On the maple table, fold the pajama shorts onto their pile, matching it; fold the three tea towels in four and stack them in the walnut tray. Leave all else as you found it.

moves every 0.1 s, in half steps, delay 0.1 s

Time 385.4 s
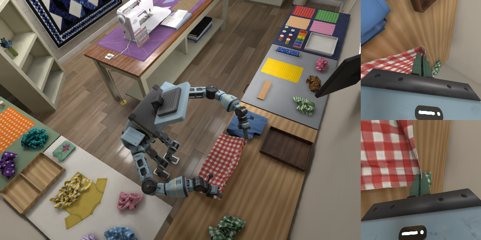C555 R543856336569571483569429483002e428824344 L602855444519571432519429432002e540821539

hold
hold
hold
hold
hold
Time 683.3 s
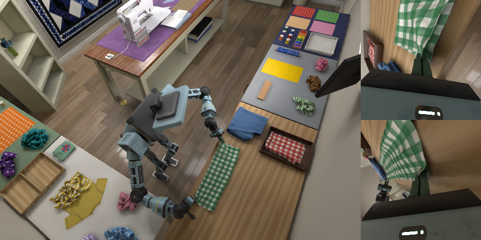C555 R499890342550569553453573451002e400859342 L563889455553569451435571528002e525845559

R500498500500500500506 L500498500500500500510
R500496500
R500496500500500500511 L502496500500500500516
R500494500 L502494500
R500494502500500500504 L500496500500500500504
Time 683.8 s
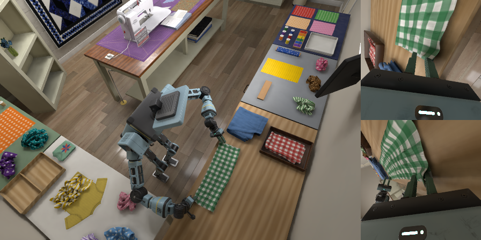C555 R499889342550569553453573451022e400859342 L563888455553569451435571528022e525845559

R502492502 L500492500
R500492500 L500492500
R495490493 L495490505
R487488484 L488490512
R480486477 L481486519
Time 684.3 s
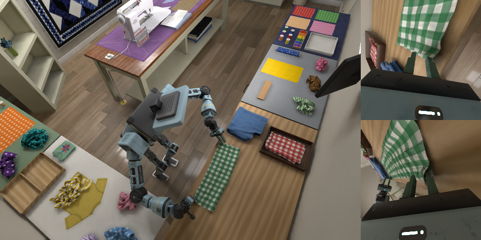C555 R498887341550568553453573451026e399858341 L562886456554568450435571527026e525844560

R475484472 L475484524
R476484475 L473484522
R481482483 L475484520
R487482492 L480482513500500502500
R492482501498498498503 L483482509499498504503
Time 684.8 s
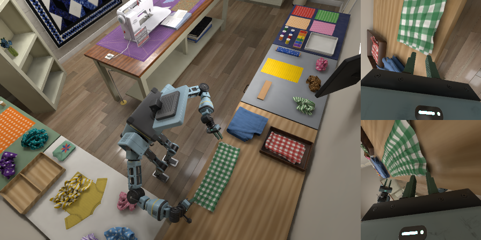C555 R493883336551568553453573451026e396855340 L556882461554568451435571527026e523842565

R495480505494494499500 L482480503499496506500
R495480507489492498505 L482480501499494508500
R497478509488490498500 L482480499500492512500
R497478509488488498503 L479480497500490514505
R497476509485486496500 L479480495501490516500
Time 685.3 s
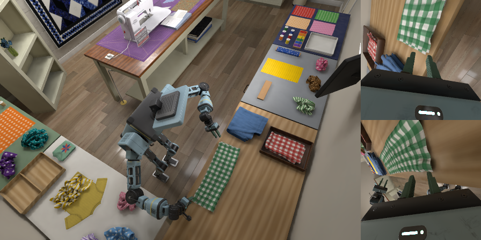C555 R492877337548572550458569441034e395852338 L551876462550573453427565522034e524839565

R496478511483486497503 L479480493501488516503
R496478511483484497500 L481480493499486518500e514488475
R498480511483482497503 L480482491499486518504
R500482510481480497500 L480484491501486518500
R500484512481480497503 L478484491501484516500
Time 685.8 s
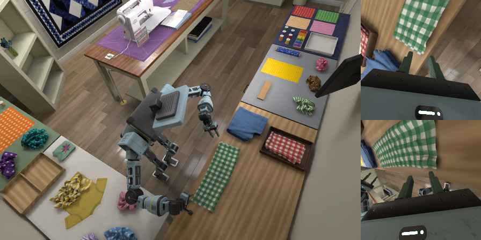C555 R491871340544578546470560426040e395849337 L545871460544580458416553514041e527837560

R500486512483480497500 L480486491501484516500
R500488512483480497500 L480490491500486514504
R502492512483480497500 L482494491500486512500
R502496512485480496503 L482496491500486510500
R502500512487480496500 L482498491498488511500
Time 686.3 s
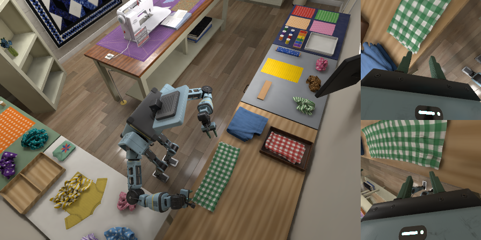C555 R491868343538583540487548413046e398847336 L540868458538585464409541501045e530838553

R504500512488480498500 L482500491497488509503
R504500514488478498500 L480502491499488508500
R506500515485476496503 L480502491499488508500
R506502515485476496500 L480500489499488508500
R507502517487474496500 L480500489499488508500
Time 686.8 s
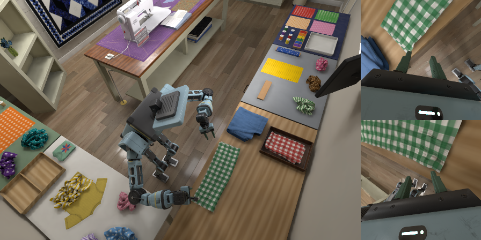C555 R492868347532587536509535407049e402847337 L534868455535588467406533489048e532840546

R507502519487472496500 L480500489499488508500
R507502521485472496500 L480502489499486508504
R510502523485472496500 L480502487499486506500
R510502523487470496504 L477502485499486506500
R510500525487468496500 L477502485499486508500
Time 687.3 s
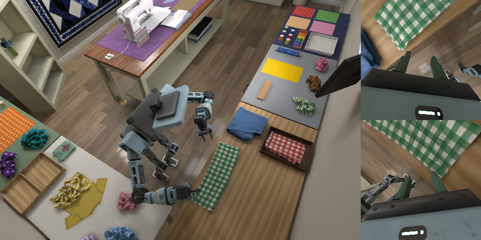C555 R494869352527591533533524409049e407847337 L529868452533590470406527478052e533841540

R510502525488468498505 L477502485497486509500
R512502526488466498500 L478502487497486507500
R512502526488466498506 L477502485499486506504
R513502528487466496500 L477502483499486506500e505496469
R513502528489464496500 L477502483499486506500e505488471
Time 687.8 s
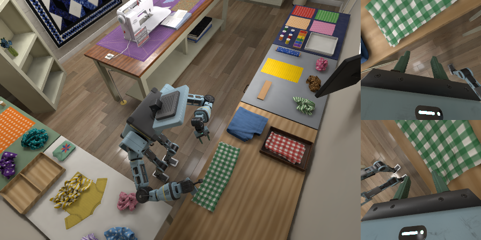C555 R498869360519594529563511423055e415846339 L522869447530592473409520464056e534843530

R513502530489464498500 L477500485499486508500e503490471
R513502530489464498500 L477500485499486508500e503490471
R513504530490462500500e530490507 L477502483499486506500e503490471
R513502530492462499504e529480503 L477502483499486506503e503490469
R515500530491462497500e529482505 L477502483499486506500e501490469
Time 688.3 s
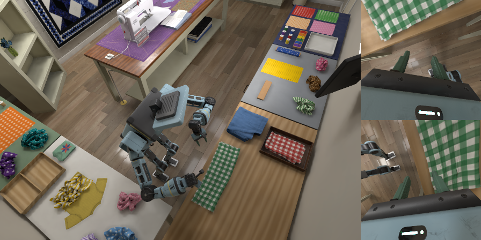C555 R501870368512596526584504446055e422845341 L517869444528593476413514453057e534841524

R515502530494462499500e530484507 L477504483499486506500e501490469
R515500532494462499500e532484509 L477500483499486506500e501488469
R513502532494462499500e530484509 L477502485499486506500e499490470
R513502532494462499500e530484511 L477502485499486504500e500490472
R515502530496462499503e530482511 L479502483501488504503e499488470
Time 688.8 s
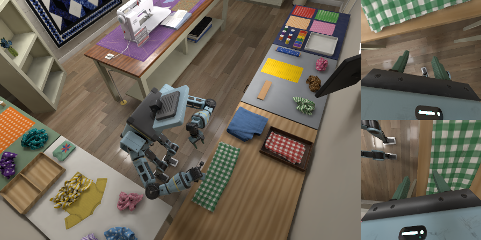C555 R505870376504597522598500479059e430840343 L511870439526594479420509441059e535838516

R515502530496464501500e531484515 L479502483501488506500e499488470
R515502530496464501500e533488517 L479502483499486506500e498488472
R515502532496464501500e531484515 L479502485499486504500e498488474
R513502532498464500500e529478514 L479502485499488504500e498488474
R513500528498464500500e529482516 L479500485499488504500e496488474
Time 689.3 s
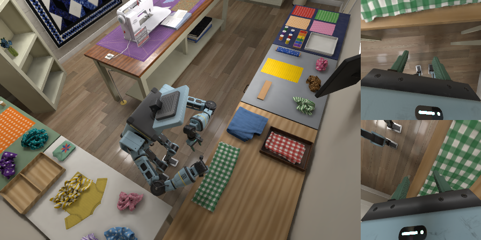C555 R509871384497598519599500514062e439836347 L505871435525595482427506432062e534835508

R513502528498464500503e529490520 L481500485501488504503e496486474
R515502528500466500500e528492522 L481502485501490504500e496486474
R515502528500468500500e527486520 L482502487499490504500e496486476
R513500528500470500500e527484520 L482502487498488502500e497486478
R513500528500470502500e526484520 L484502486500488502500e497486478
